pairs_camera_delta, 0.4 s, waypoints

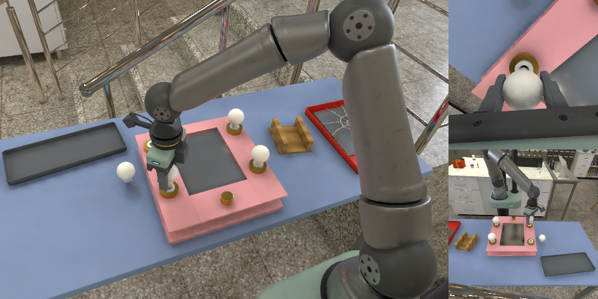R -133 66 827, -8 71 70, 29 -66 69, 46. Base. Camera 1626, 8 -70 -71

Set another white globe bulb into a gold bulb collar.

position x=+0 y=+7 z=+8 rotation rx=-0.2 ry=-0.5 rz=-0.4 grip=-3 | base forward=+0 left=+0 turn_left=+0.0
